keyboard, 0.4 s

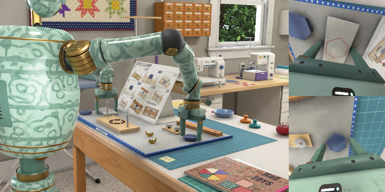R 195 450 1425, -1 100 0, 68 1 -73, 76. L -201 453 1865, 0 100 1, 90 0 44, 94. Base. Camera 484, 0 20 98, 100 -1 0

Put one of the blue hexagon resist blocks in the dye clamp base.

R> r1 w1 L> a1 r1
